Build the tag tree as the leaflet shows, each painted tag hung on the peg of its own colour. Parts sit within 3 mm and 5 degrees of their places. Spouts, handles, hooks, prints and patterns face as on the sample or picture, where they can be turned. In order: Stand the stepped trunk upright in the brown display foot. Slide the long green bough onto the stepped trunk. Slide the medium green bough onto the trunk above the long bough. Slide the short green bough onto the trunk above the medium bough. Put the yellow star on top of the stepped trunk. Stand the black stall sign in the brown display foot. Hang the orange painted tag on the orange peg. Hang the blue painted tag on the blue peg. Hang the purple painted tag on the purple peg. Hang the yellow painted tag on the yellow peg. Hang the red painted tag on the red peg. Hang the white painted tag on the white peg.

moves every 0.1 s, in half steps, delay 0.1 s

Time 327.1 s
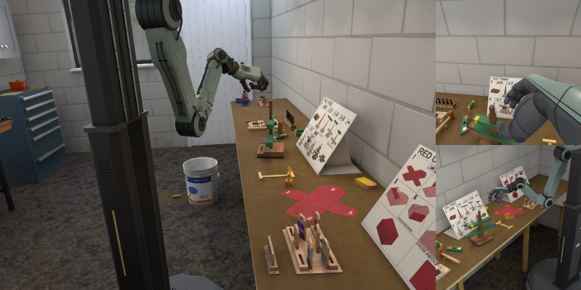C518 R542556630523580555597487479045t519524648i530588650m509588649r487548580e469572542

B500500450
B500500447
R500500500501502498500 B500500443
B500500440
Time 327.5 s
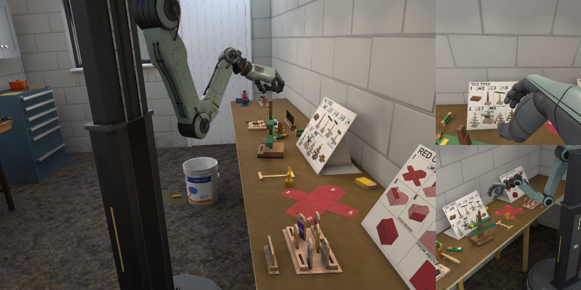C518 R559556612532580551592487464045t519524648i530588650m509588649r487548580e473572537

R500500500500500500500 B500500438
B500500435
B500500433
B500500432
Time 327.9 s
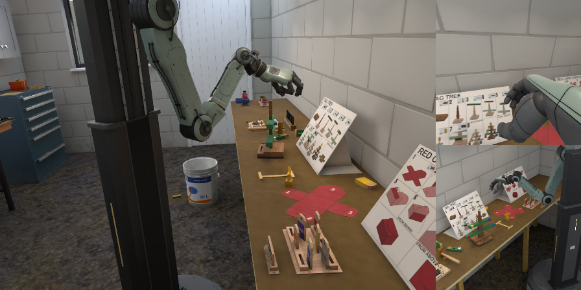C518 R575556586541580544583486446045t519524648i530588650m509588649r487548580e475572530

B500500431
B500500431
B500500430
B500500430
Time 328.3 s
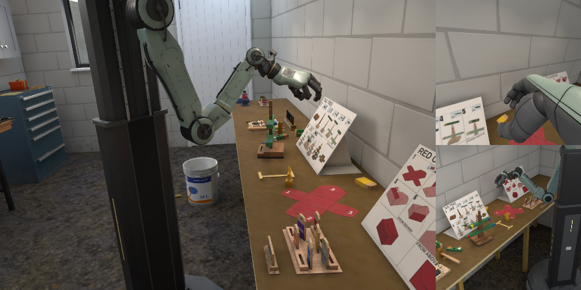C518 R586556555550580534570486430045t519524648i530588650m509588649r487548580e477572521

B500500430
B500500432
R498498499 B500500433
B500500433
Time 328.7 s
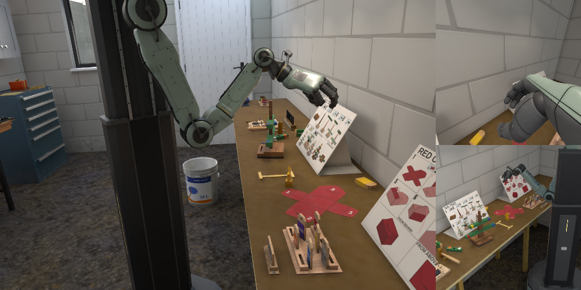C518 R590556523556580523553486417045t519524648i530588650m509588649r487548580e477572513

R500500500 B500500435
B500500437
B500500440
B500500443
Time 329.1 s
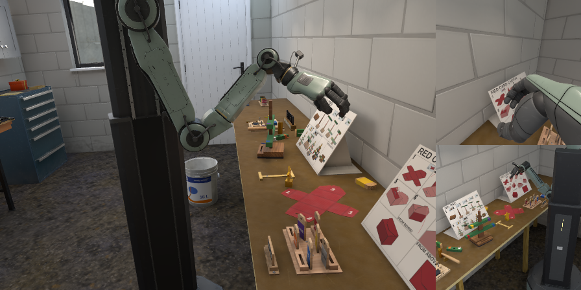C518 R588556492559580511536486408045t519524648i530588650m509588649r487548580e475572505

B500500446
B500500450
B500500454
B500500457
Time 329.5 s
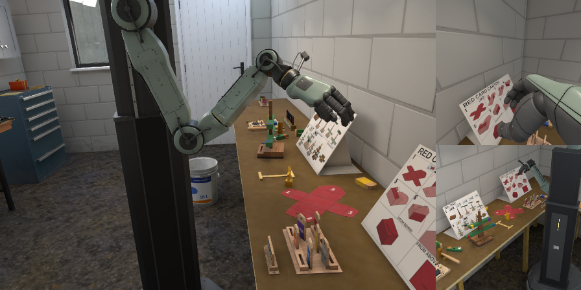C518 R582556468560580502521486403045t519524648i530588650m509588649r487548580e472572498

B500500461
B500500466
B500500471
R500500503 B500500475
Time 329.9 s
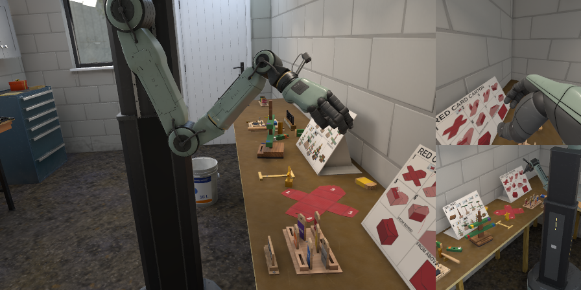C518 R575556452560580495509486401045t519524648i530588650m509588649r487548580e469572494

B500500479
B500500485
B500500490
B500500495
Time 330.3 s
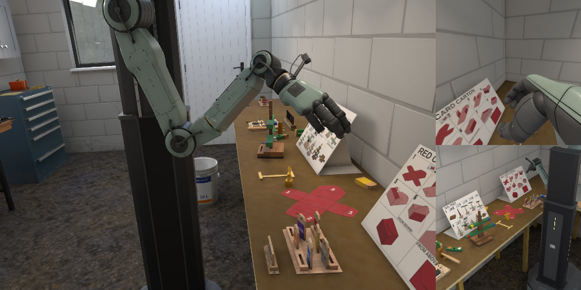C518 R571556445560580491504486401045t519524648i530588650m509588649r487548580e467572492

B499500498
B495500500
B490500501
B484500501
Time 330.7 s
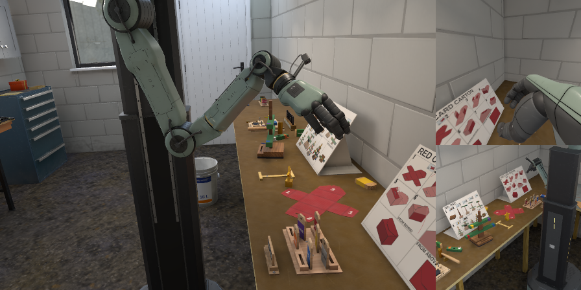C518 R571556445560580491503487401045t519524648i530588650m509588649r487548580e467572493

R501498506 B479500501
B475500500
B471500500
B466500500
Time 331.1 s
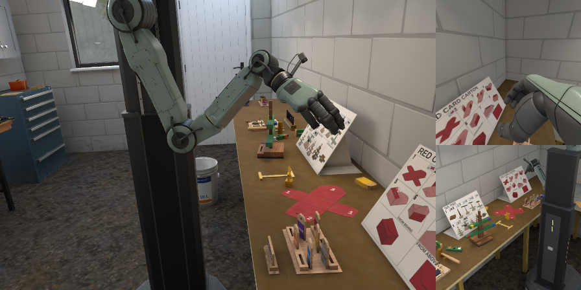C518 R571556455560580491503486401045t519524648i530588650m509588649r487548580e467572502

B461500501
B457500501
B453500501
B450500500
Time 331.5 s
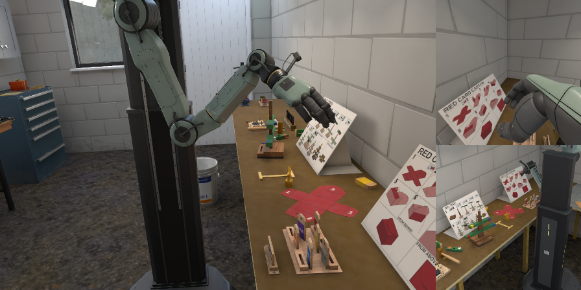C518 R571556473560580491503486401045t519524648i530588650m509588649r487548580e467572518

B447500500
B444500500
B441500501
B439500501
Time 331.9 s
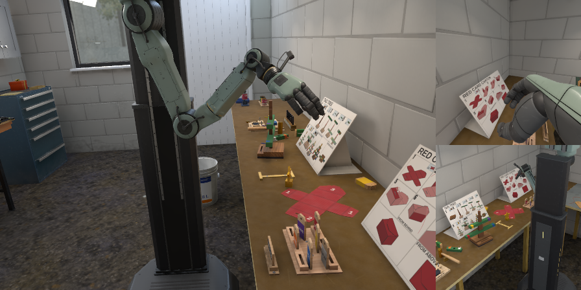C518 R571556497560580491503486401045t519524648i530588650m509588649r487548580e467572542

B438500501
B437500500
B435500500
B434500501
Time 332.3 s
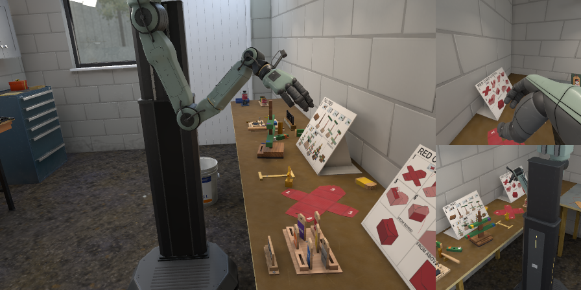C518 R571556525560580491504486401045t519524648i530588650m509588649r487548580e467572569

B434500501
B434500501
B435500500
B436500500
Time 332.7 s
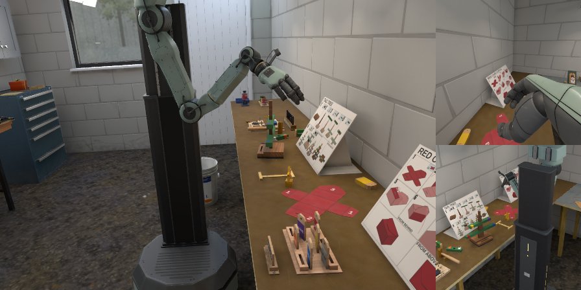C518 R571556554560580491504486401045t519524648i530588650m509588649r487548580e467572598

B437500501
B439500501
B441500501
B444500500
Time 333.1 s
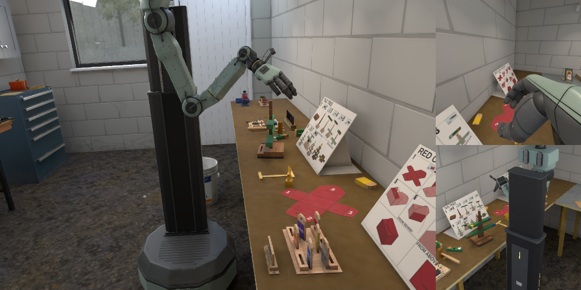C518 R570556582560580491504486401045t519524648i530588650m509588649r487548580e466572626

B447500500
B450500500
B453500501
B456500501
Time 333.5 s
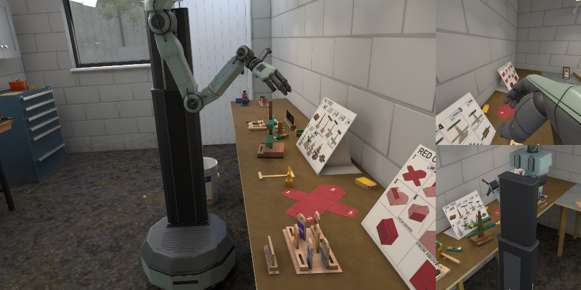C518 R570556605560580491504486401045t519524648i530588650m509588649r487548580e466572650

B460500500
B465500500
B470500500
B474500500
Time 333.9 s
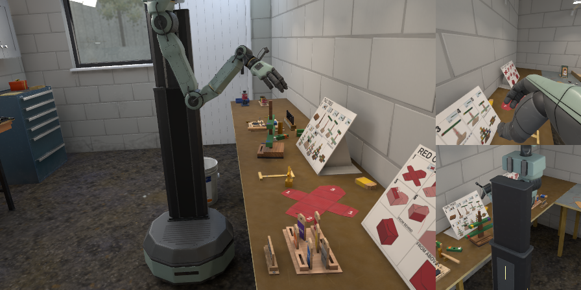C518 R570556623560580491504486401045t519524648i530588650m509588649r487548580e466572668

B479500500
B484500500
B489500500
B494500500
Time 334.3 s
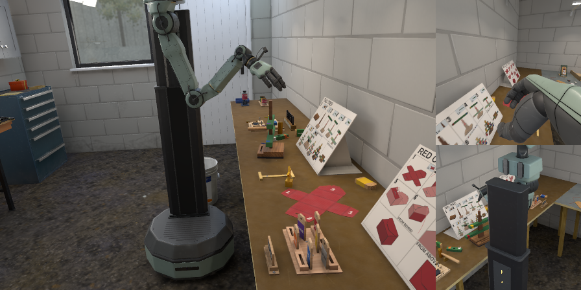C518 R570556631560580491504486401045t519524648i530588650m509588649r487548580e466572677

hold
hold
R502500504500498503500t500498500i500502500m500502500
R504500515503496507500
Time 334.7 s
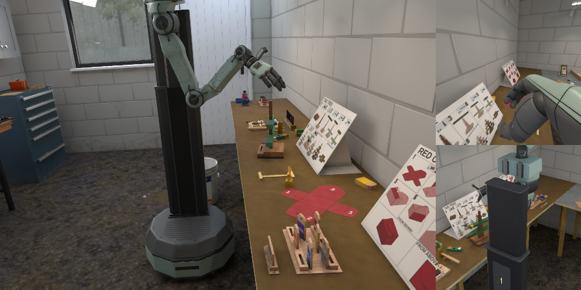C518 R570556632559580492504486401045t519524648i530588650m509588649r487548580e466572679

R509506533504494512500
R513514548503492520500
R520528565504490525500
R524542581505488528500
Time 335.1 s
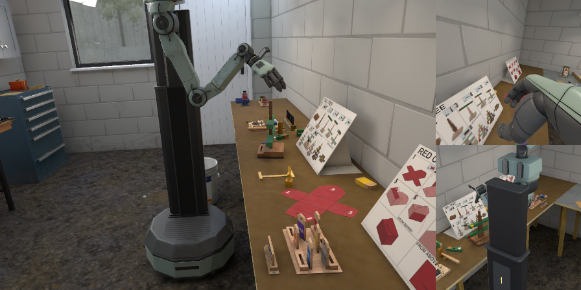C518 R572558640550586496511489401049t519522648i530590650m509590649r487548580e470570680

R523552585503488527500
R522558584503488524500
R523560582502488521500
R521564578501490520500
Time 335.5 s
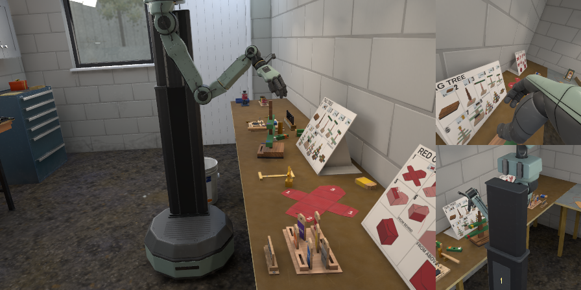C518 R576571659533595501521494402049t519522648i530590650m509590649r487548580e475568685

R520566575499490522500
R520568575499490522500
R520570575499490519500
R519574574497490518500
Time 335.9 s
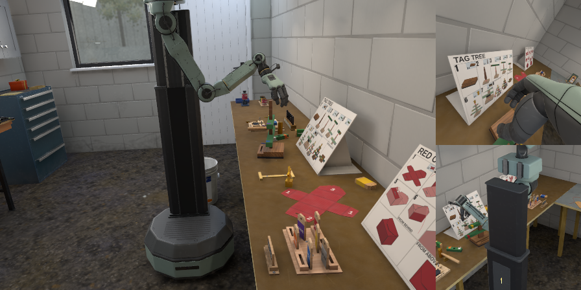C518 R580586676517599502528497404049t519522648i530590650m509590649r487548580e479566691

R518574571497492518500
R517576570497492518500
R515576569497490518500
R514578566496490519500
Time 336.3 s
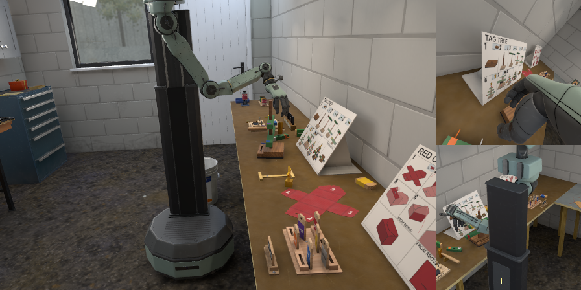C518 R583603692502600499535499406049t519522648i530590650m509590649r487548580e484563697

R513572558496490517500
R510564549495492514500
R507560542495492514500
R506554536496492512500
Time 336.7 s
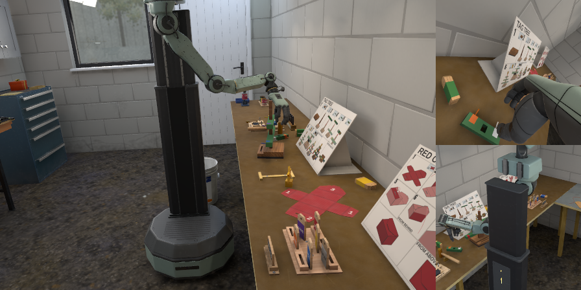C518 R585619704490599495541499409049t519522648i530590650m509590649r487548580e492557704

R505548531498494510500
R504538522497496508500
R502524514497496505500
R500512507
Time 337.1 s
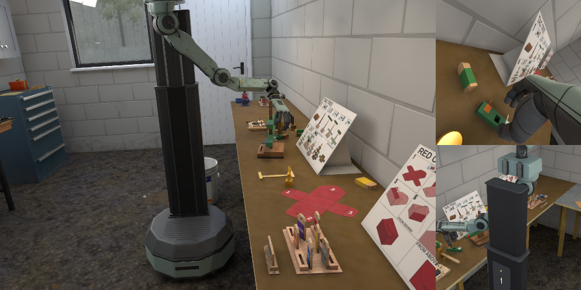C518 R585628710482598491545500411049t519522648i530590650m509590649r487548580e500549710

hold
hold
R498506496t500501500i500499500m500499500
R497514498t500504500i500496500m500496500
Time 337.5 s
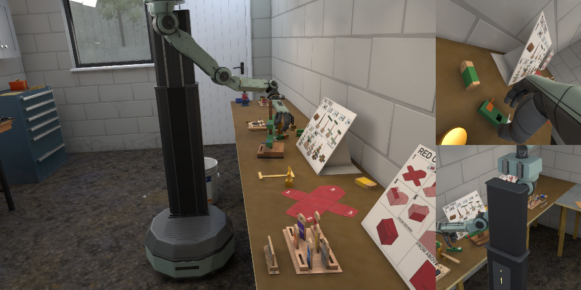C518 R585629710482598490546500411049t519522648i530590650m509590649r487548580e501547711

R495526497502500501500t501508500i500497500m499497500r500500499
R495536497t500501500i501500500m500500501r500500501
R492542494t500501500i500499500m500499500r500500501
R492538497t500509498i500494499m500494498r500500498
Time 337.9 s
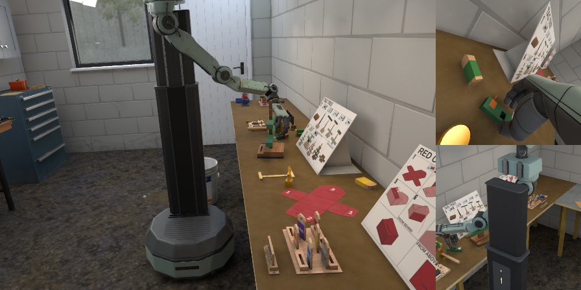C518 R584636709481598491546501411042t520527648i531588650m508587650r487548580e503546711

R495528497t500500501i500499500m500499500r500500499
R497516498t500503500i500499500m500498500
R498508499t500495501i500502501m500503501r500500501
Rt500497500r500500501
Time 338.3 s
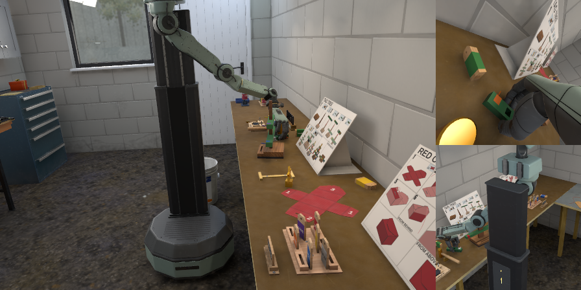C518 R583642709481598491546501411037t520529648i531585650m508585649r487548579e505543712

hold
Rt500502500i500498500m500498500
Rt500505500i500494500m500496500
Rm500496500
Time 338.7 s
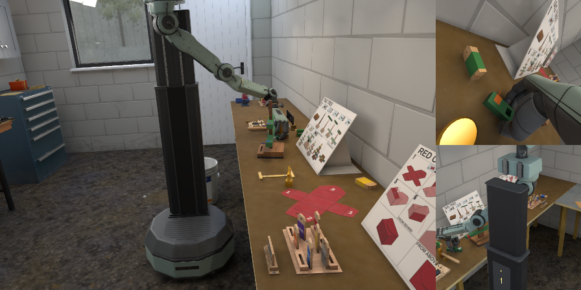C518 R583642709481598491546501411038t520528648i531585650m508585650r487548580e506543712

Rt500504500i500494500m500496500
Rt500503500i500494499m500496500
Rt500503500i500497499m500496500
Rt500499500i500499500m500496500
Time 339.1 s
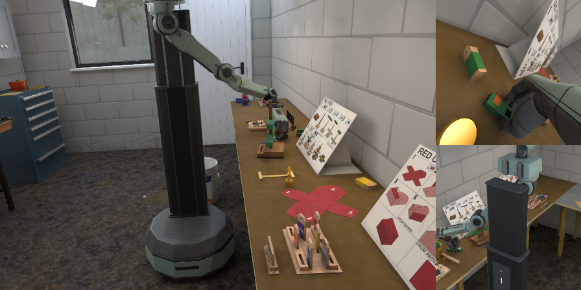C518 R583642709481598491546501411029t519532649i531578650m508580650r487548580e506543712

Rt500501500i500499500m499500500
Rt501514496i499492498m500495498r500500498
Rt503529491i498486495m499489495r500500496
R500498500t504537486i498482494m500484493
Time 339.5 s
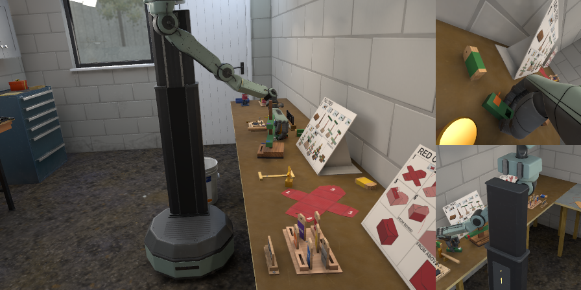C518 R583642709481598491546501411026t519533648i531578650m508579650r487548579e506543712

R500492500t504535487r500500496
R500484500i497482494r500500497
R500470500i497482494r500500497
R500462500m498484493r500501497
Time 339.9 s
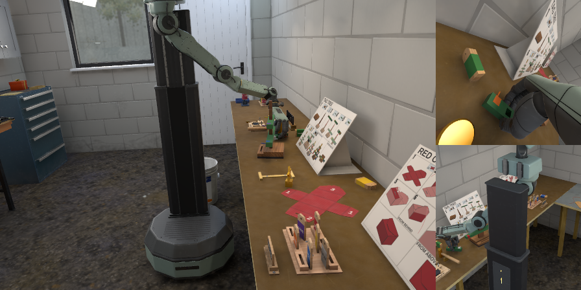C518 R583639709481598491546501411025t519534648i531577650m509578649r487548574e504545711

R500466500
R498478499r500501497
R498490499
Rr500501497
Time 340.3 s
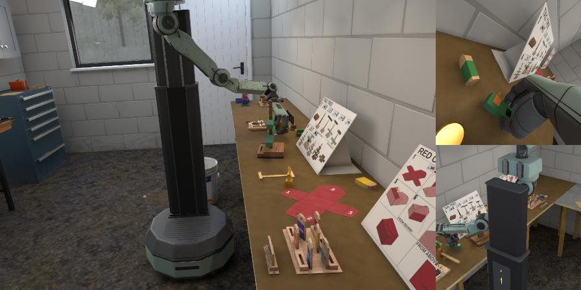C518 R583633709482598491546501411025t519534648i531577650m508578649r487549570e499550710

hold
hold
R502490501500498500500r500502499
R504480501500492500500
R506464499500486500500
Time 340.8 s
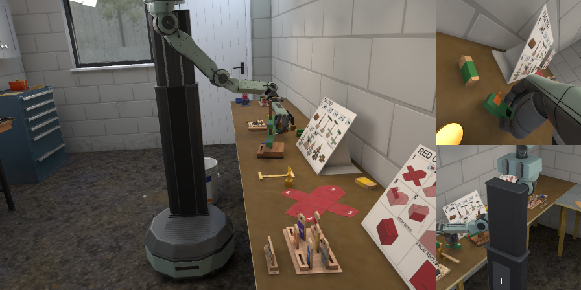C518 R584632709482598491547501412025t519534648i531577650m508578649r486551568e499550709

R508448499500480500500
R513430499498472499500
R516418499498466499500
R520414499500464500500
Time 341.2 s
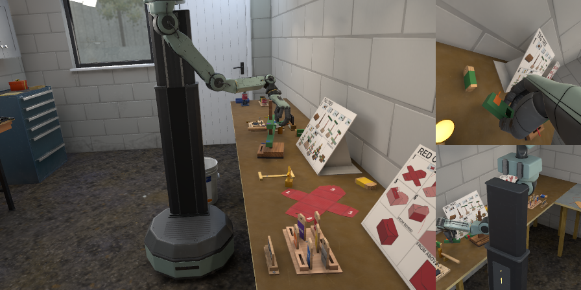C518 R586619709484598487562500422025t519534648i531577650m508578649r486552567e493555707

R523414499500464500500
R523414499498464499500
R524414497498464499500
R524414497500464500500
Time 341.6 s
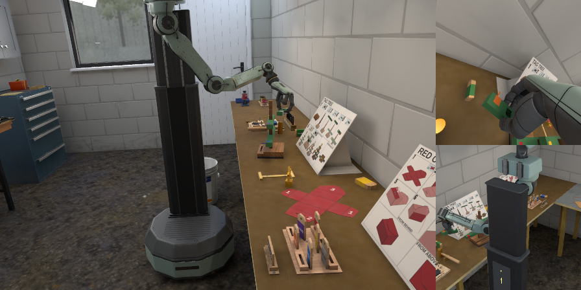C518 R591600708489598483581499442025t519534648i531577650m508578649r486552567e490558704

R526414498500464500500
R526414498500464500500
R527416497500464500500
R527416497498464499500
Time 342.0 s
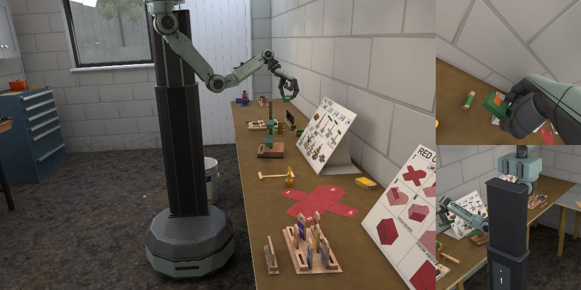C518 R597581708494598480594499466025t519534648i531577650m508578649r486552567e493556702

R527414497498464499500
R527414497500464500500
R527414497500466500500
R527414497500466500500
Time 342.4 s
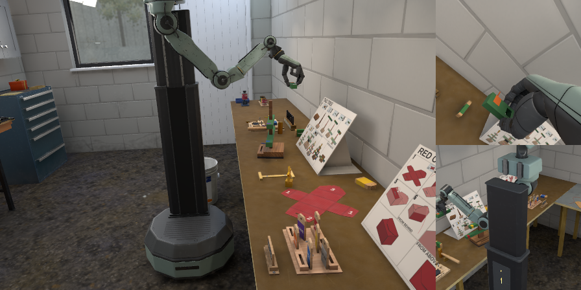C518 R603562707500598479600498494025t519534648i531577650m508578649r486552567e500551700

R527414497500464500500
R527414497500464500500
R527416497501466498500
R522426496501470498500
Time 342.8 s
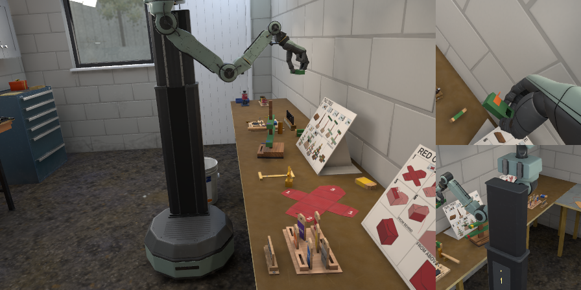C518 R610543706506598479598498521025t519534648i531577650m508578649r486552567e510542697

R517440497500476500500
R511460498500484500500
R506476499501490498500
R503488500
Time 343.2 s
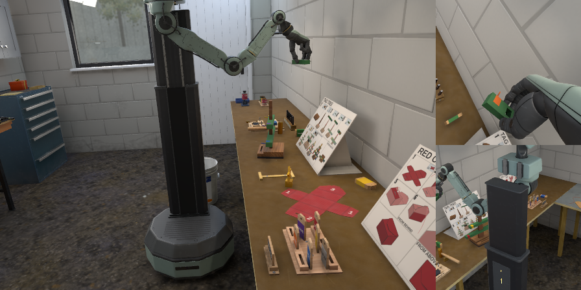C518 R613532706510598480593498536025t519534648i531577650m508578649r486552567e518533695

hold
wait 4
R499500502
hold
hold
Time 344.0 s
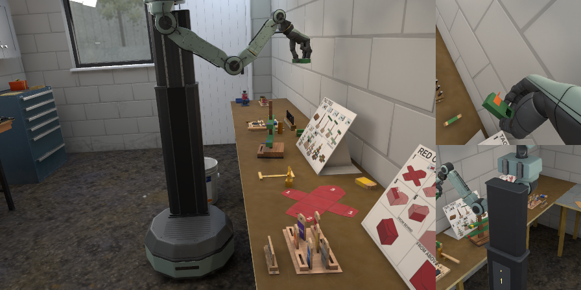C518 R614531706510598481593497537025t519534648i531577650m508578649r486552567e518533694

hold
R497496500
R497484500e500482500
R500466500i497481494m500484494e500464500
R500452500e503452500
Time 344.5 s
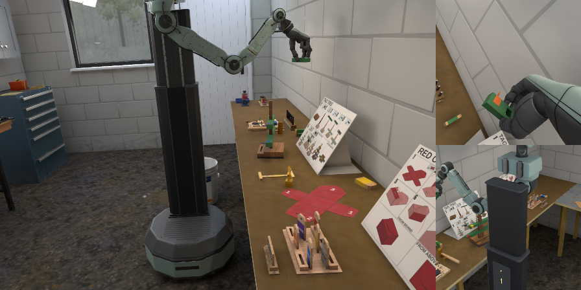C518 R614528706510598481593497537025t519534648i531577650m508578649r486552567e518531694

R498446499e504450501
R498446499e504450501
R500454500e503454500
R500460500e502458501
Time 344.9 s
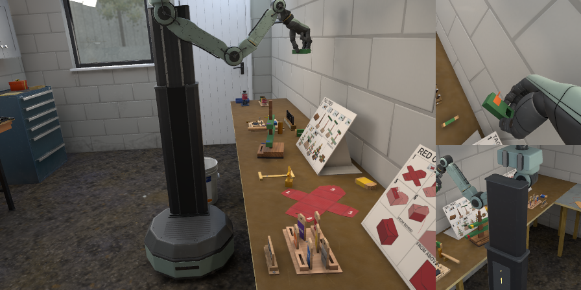C518 R613517706510598481593497537025t519534648i531577650m509578649r486552567e519521694

R499466502e497462500
R497480500e496474499
hold
hold
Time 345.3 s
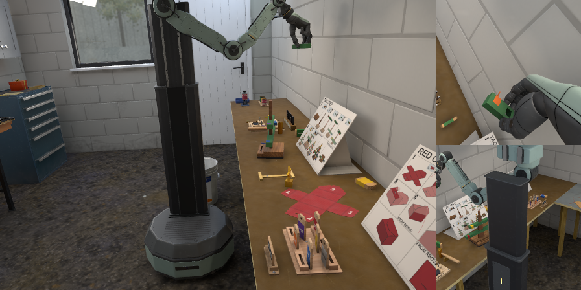C518 R613511706510598481593498537025t519534648i531577650m509578649r486552567e518513694

hold
hold
R500498500
B501500500
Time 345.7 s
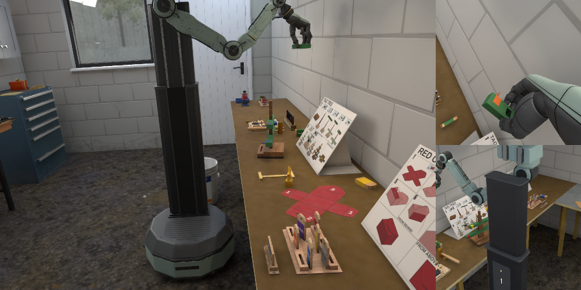C518 R613511706510598481593498537025t519534648i531577650m509578649r486552567e518513694

B506500500
B512500500
B518500500
B524500500
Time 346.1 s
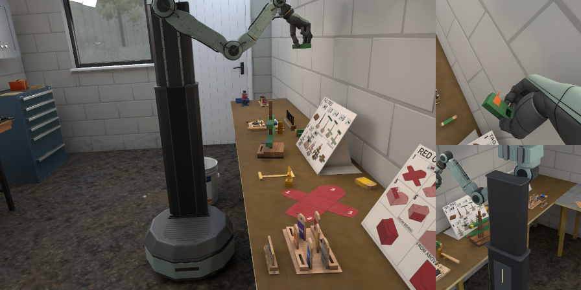C518 R613511703510598481593498537025t519534648i531577650m509578649r486552567e518513692

B530500500
B535500500
B540500500
B545500500
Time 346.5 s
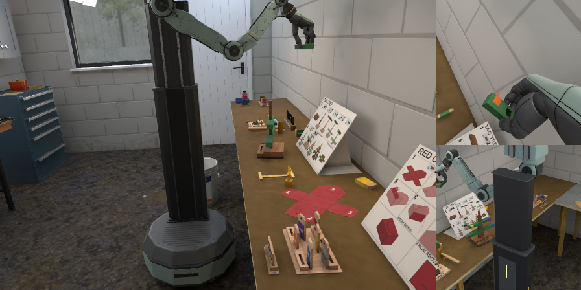C518 R614511689510598481593497537025t519534648i531577650m509578649r486552567e518513679

B549500499
B553500499
B556500500
B559500500
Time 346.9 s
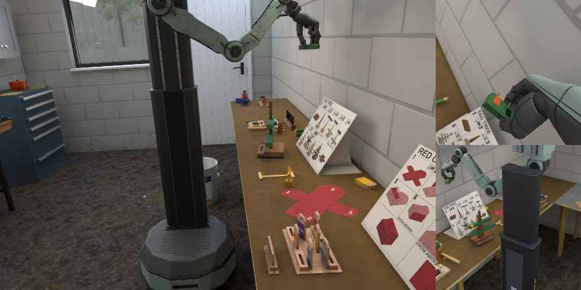C518 R614511666510598481593497537025t519534648i531577650m509578649r486552567e519513658

B561500500
B563500499
B564500499
B565500499
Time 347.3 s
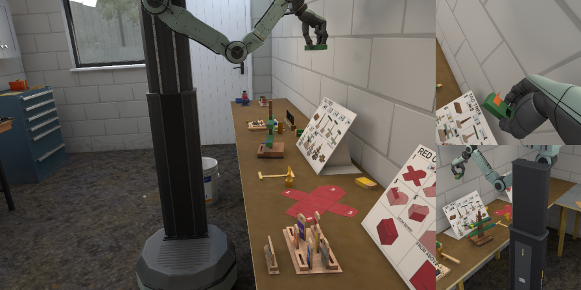C518 R614511639510598481593497537025t519534648i531577650m509578649r486552567e519513631

B564500500
Rt505533488i497481493 B564500500
B563500500
B561500500
